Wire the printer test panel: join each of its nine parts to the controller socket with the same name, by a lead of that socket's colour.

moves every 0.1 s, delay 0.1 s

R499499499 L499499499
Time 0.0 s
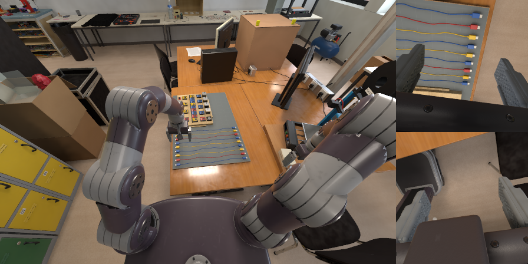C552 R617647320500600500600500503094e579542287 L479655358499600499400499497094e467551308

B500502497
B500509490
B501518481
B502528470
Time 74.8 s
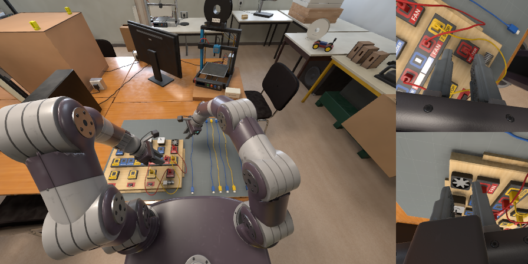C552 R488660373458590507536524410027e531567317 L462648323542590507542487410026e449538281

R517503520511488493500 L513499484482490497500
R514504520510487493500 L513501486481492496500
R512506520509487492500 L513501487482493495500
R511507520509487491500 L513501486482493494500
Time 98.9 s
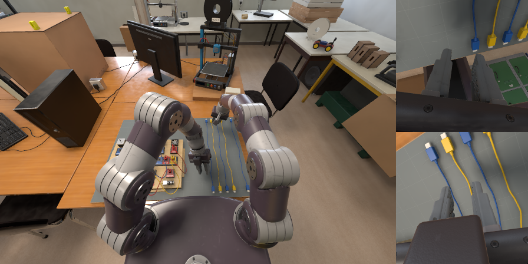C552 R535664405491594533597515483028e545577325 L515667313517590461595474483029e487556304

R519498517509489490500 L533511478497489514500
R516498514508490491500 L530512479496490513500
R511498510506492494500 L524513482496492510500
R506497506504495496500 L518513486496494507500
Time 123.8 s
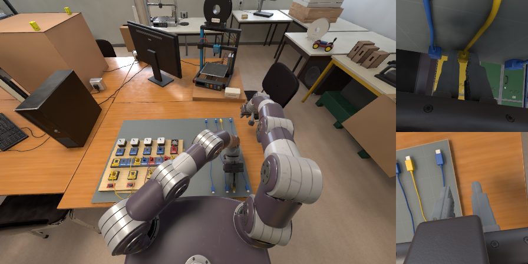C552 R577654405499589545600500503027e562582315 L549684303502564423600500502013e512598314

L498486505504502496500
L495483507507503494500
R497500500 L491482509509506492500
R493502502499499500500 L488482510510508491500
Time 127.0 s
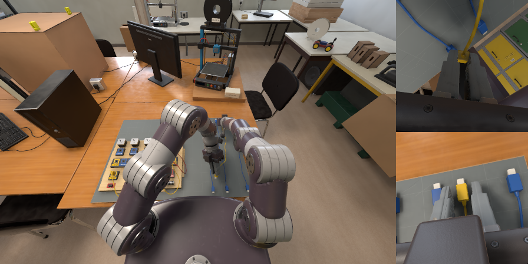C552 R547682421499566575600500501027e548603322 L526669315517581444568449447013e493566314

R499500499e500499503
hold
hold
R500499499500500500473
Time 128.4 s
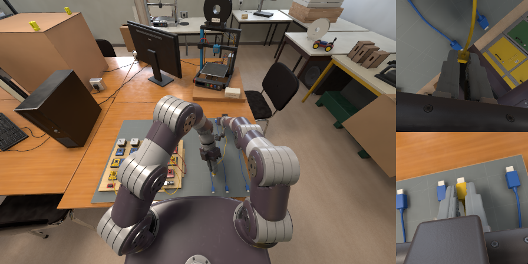C552 R545674418498570572600504500014e548593319 L521662318521584450563449441013e487558310

R476457481489504510500 L471464511511506490500
R470454482489505513500 L469461512511507489500
R467456482490505515500 L469462512510507488500
R466456482490505516500 L470462512509507488500
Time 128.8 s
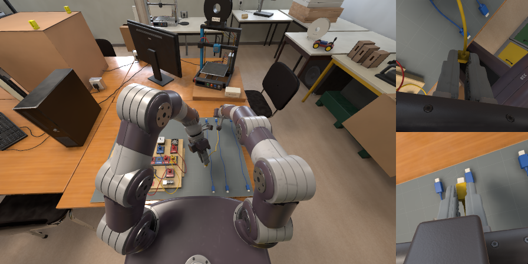C552 R534655410489578562598520492014e545578314 L509646323531587461549450428013e473545302

R466456482491505517500 L470462511509507488500
R465455482492504517500 L468464511509506488500
R465456482492504517500 L466469509509506489500
R463460480492504516500 L462477508510505492500
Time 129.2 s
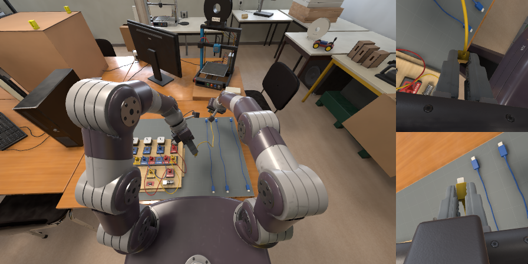C552 R520638403474580554590541482014e544568308 L496631328543585469533453418013e462538293

R462466477491505514500 L458484506511505495500
R460474473490507512500 L454491504513504498500
R458482469488508510500 L451496503514503499500
R455487467487509510500 L448498503515503500500
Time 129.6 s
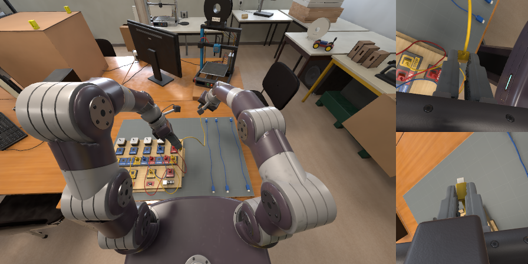C552 R504627392465582545579552467014e540560302 L478627330547586482526466409013e454535286

R455491465487510510500e487494488 L448499504515503500500e491498491
R454493464487510510500 L449499504515504500500e485497490
R454493464488510510500 L450498503515504500500
R454492465489510511500 L450498503515504500500
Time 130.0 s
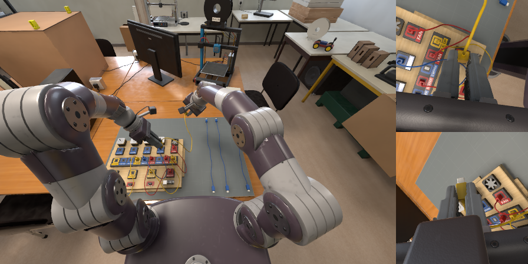C552 R485624378460584536565554447014e535557296 L457626332549587498521486403013e447534281

R454491465490510513500 L449498503515504499500
R454493465490510513500 L450498503515504499500
R455494464490510512500 L450498502515504499500
R457498464490510510500 L450499501513505499500
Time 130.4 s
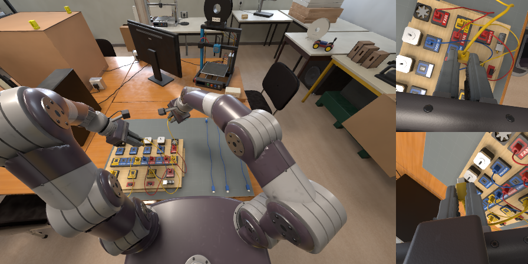C552 R466622364451581531547555431014e531555291 L437626334552584514515507401013e439535281

R459502463489510508500 L451501498511505498500
R461508461487511505500 L453505494508505499500
R463512460486510503500 L455509489504504500500
R465514459485510502500 L456512483500503501500
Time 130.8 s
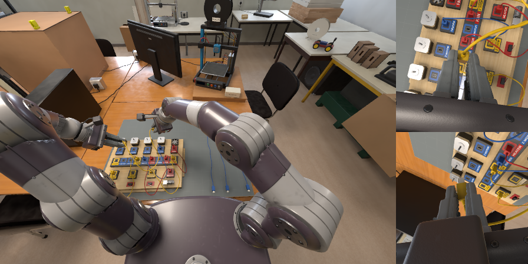C552 R450625349449583525532544416014e525554288 L417627332555581520509518402013e427540283

R465514459484511503500 L457515479498503501500
R465515458484511504500e480509496 L459518479496503501500
R466516460485511505500e480511495 L462521483495503502500
R467519463485510505500e480512497 L467525491495503501500
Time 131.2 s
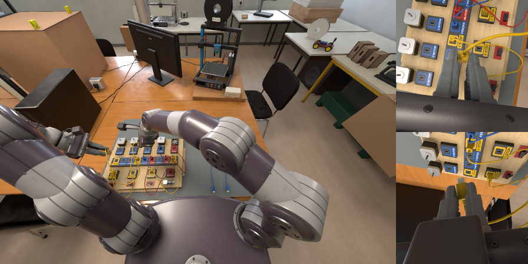C552 R435631332449585514516526405014e517557286 L400634324555582514505514401013e415547285

R471523468486509505500e479514500 L474528500494502500500
R475532476487507505500e481522503 L481534511493501499500e484519511
R479539484488505505500 L487537520493501499500
R484544490490502505500 L491539524494501497500
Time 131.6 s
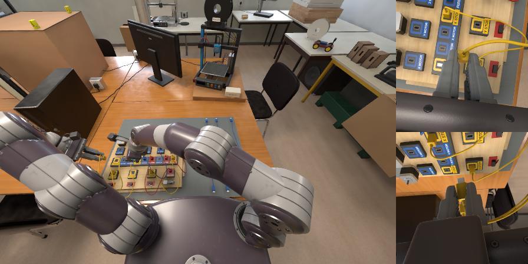C552 R424644322445583504505508400014e509566288 L391648328556582506502505400013e405559293

R488545495493500506500 L493539524496500495500
R491540498496500507500 L495535520498499495500
R494534498498500506500 L498530515499500495500
R496526499499500505500 L500525509500500496500
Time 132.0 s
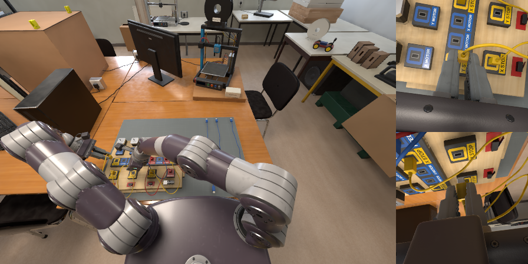C552 R420661320438579498504500400014e505579290 L389663336563578501502500400013e398577301

R498519499500500504500 L500519505
R500512500 L501512502500499499500
R501506499 L501506500
L501502499
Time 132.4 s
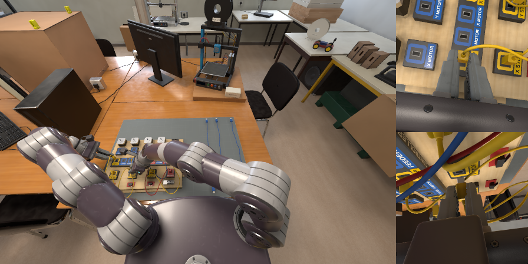C552 R419667321436577498504500400014e505585291 L389668338565576502503500400013e396583303

R501500499
hold
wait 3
R502499499 L502499499
L503498499
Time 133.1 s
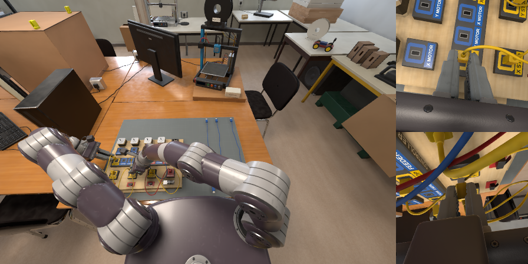C552 R419668321436577498504500400014e505585291 L389669338565576502503500400013e396583303

R502499500 L502498499
hold
hold
R501499499
R501501499 L501500499
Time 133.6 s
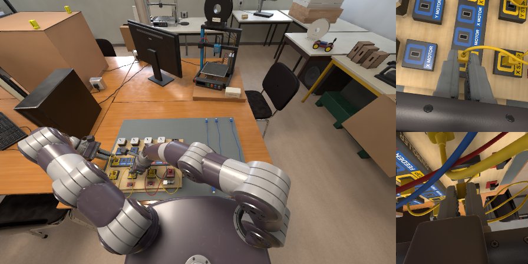C552 R419668321436577498504500400014e505585291 L389669338565576502503500400013e396583303

R501503499 L501503499
R501505499 L500505499
R501506499 L500505499
R501507499 L501505499
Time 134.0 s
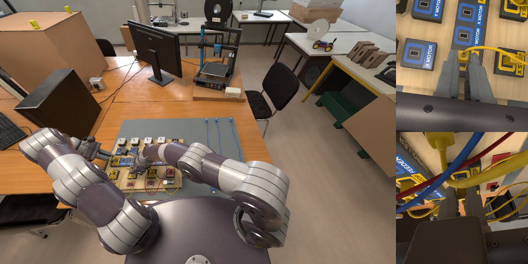C552 R419669321436577498504500400014e504586291 L389671337565576502503500400013e395585303

R501507499 L501505499
R501509499 L501507499
R501510499 L501508499
R501512499 L501510499
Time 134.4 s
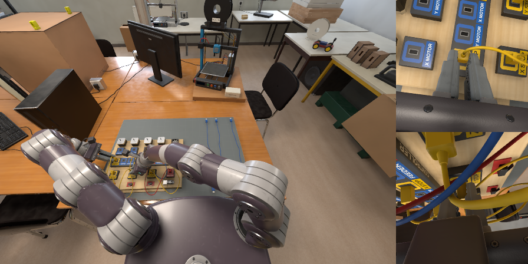C552 R418671321435576498504501400014e504588292 L388672338565576502503501400013e394587304

R501514499 L501511499
R501512499 L501509499
hold
hold
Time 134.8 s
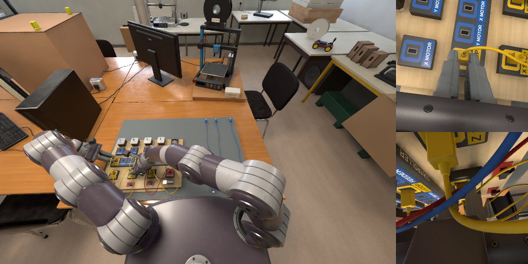C551 R418672322434575498504501400014e503590293 L387673338565576503503501400013e393588304

R501509498 L501506499
R501505498 L501503499
R501501498 L501500499
R501498499 L501497499
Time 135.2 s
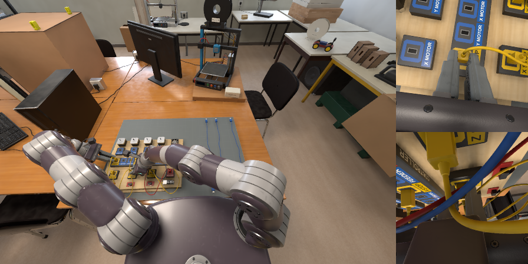C552 R418672321435576498504501400014e504588292 L388673338565576502503501400013e394587304

R501497499
hold
hold
R501497498500500500510 L501497499500500500510
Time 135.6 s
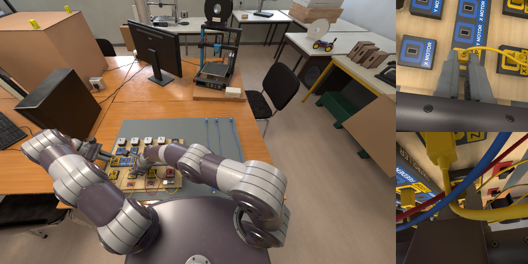C552 R419671321436577498504500400014e504587291 L389672337565576502503500400013e395586303

R501497498500500500509
hold
hold
R502497500 L500496499500500501500
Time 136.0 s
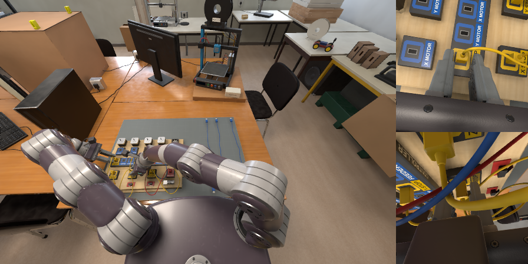C552 R419671321436577498504501400023e504587291 L389672338565576502503500400023e395586304

R503491500500500499500 L499490499500500502500
R507483500500500497500 L499482499500500503500
R512475502501499495500 L501474498499498503500
R519471508503497493500 L508468498498495503500
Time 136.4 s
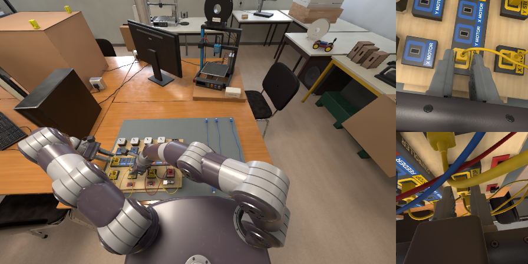C552 R421666321438579498504500400023e505580291 L388667337562578502503500400023e397579302

R526472514505494490500 L520467497497492502500
R533476521507492488503e511478505 L532469496495488501500
R539482526509491488500 L543474496494485499500
R542485530510490487500 L549477496494483497503
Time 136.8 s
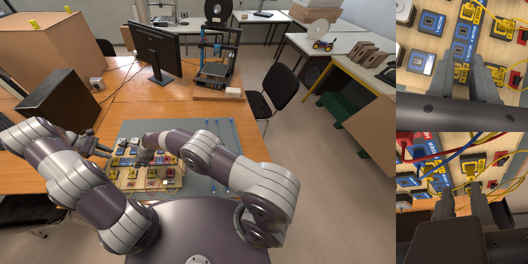C552 R432656328450586499513507401026e510570293 L397655336559580506517495402023e407563298

R543486532511490487500 L552478495494482496500
R543487533512490488500 L552478494493482496504
R543487532513490489500 L552479494493483496500
R543488533512490489503 L551483493492484497500
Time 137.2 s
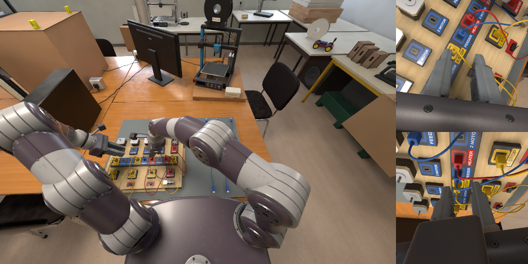C552 R449650341464593507529519406026e516564295 L418646335560579514541485410027e420549293

R542491533512490489500 L549489492491486499500
R542497533510489489500 L546496490489489503500
R542501533509487490500 L545503487486491506500
R543506534507486490500 L544507485484493507500
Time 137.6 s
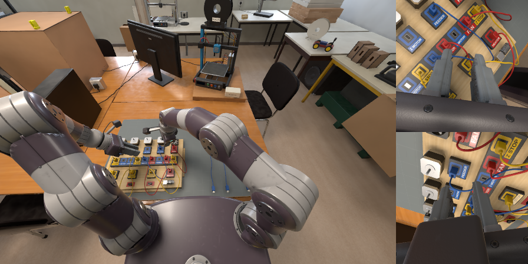C552 R466648354476596517546527416029e521562298 L437643331555582514557475422027e434541289

R543510534507485490500 L543509484483495507500
R542512534507485491500 L543509483482496507500
R542513534507485491500 L544509483481496506500
R542512534507484491500 L544508483482496505500
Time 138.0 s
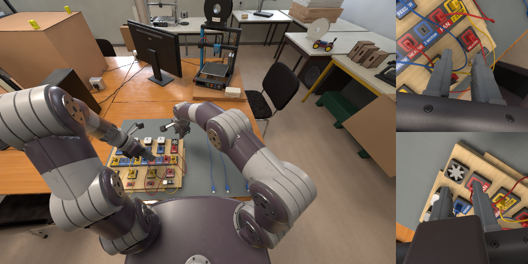C552 R483652368484596521566527430029e525565305 L455647325545589496566464434027e444539290

R542512534508484491500 L544508483482497505500
R542512534508484492500e514513515 L544507483482498504500
R542511533508484492500e515514514 L544507483482498503500e522509522
R543508532507485492500 L544508484483497502500e523510522
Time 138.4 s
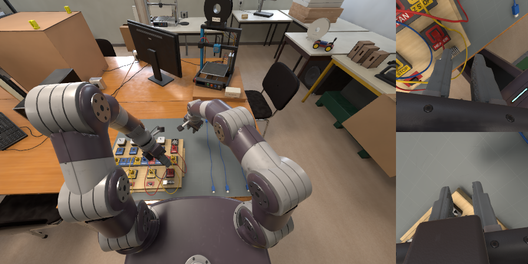C552 R499657382489595528583524450029e530570311 L472650318539589475572454448027e454540296

R545506532507485491500 L543509484485497503500e525511520
R545505531506485490500 L540510486489495505500e526511513
R545503530506484490500 L538511488494493508500e527508507
R546502530506484490500 L536514490497491510500e529507503
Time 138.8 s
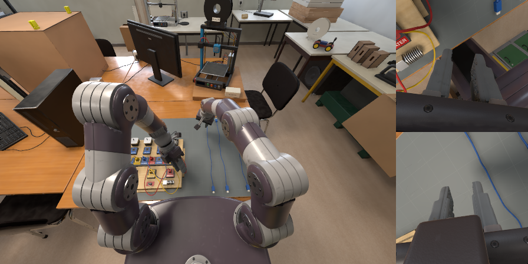C552 R517660395494594534594516471029e537575317 L489654312534585460578451461027e465545301

R546502530507485490500 L534515491499490512500e530506501
R543502529507485491500 L533515492499489514500e532507500
R538502525506487492500 L532515492499488514500e533509499
R530501520506490494500 L532516491498488514500e533512499
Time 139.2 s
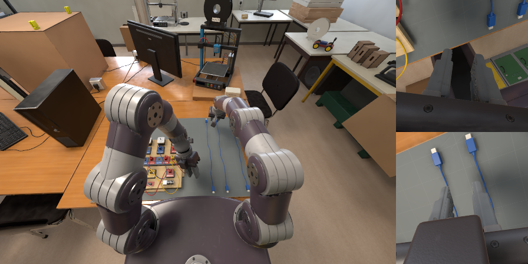C552 R535662407498591541600505493029e544579322 L502661308522590463591467474027e477548301

R521500514505493496500 L532515491498488514500
R512500507503496497500 L531515490497488514500
R505499503 L530516490495488514500
R501499500 L526517491494489512500
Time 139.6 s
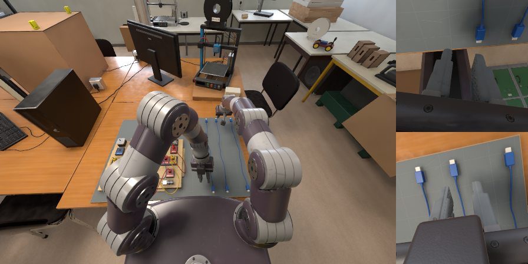C552 R543662413499589545600500502029e546581324 L515667305509592462599487491027e491554301

R499499499500500500500 L520517493494492509500
R499499499 L512514495495495506500
L506511497496497503500
L502507498
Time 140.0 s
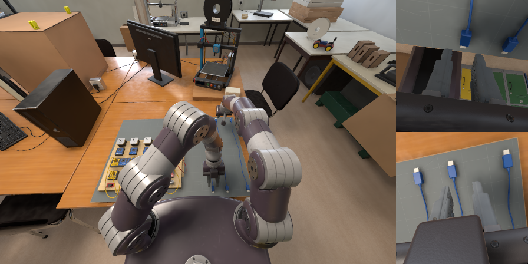C552 R543662413499589545600500502029e546581324 L522674302501590455600500502027e498562304

L500503499499500500500
hold
hold
hold
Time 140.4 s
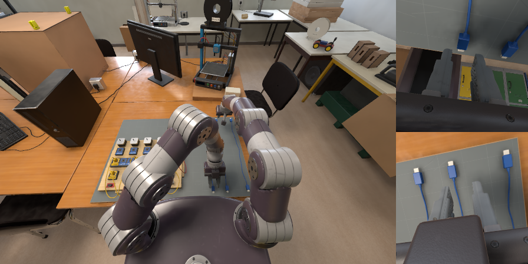C552 R543662413499589545600500502029e546581324 L523675302501589454600500502027e499563305

hold
hold
R498499499 L498500499
R497499499
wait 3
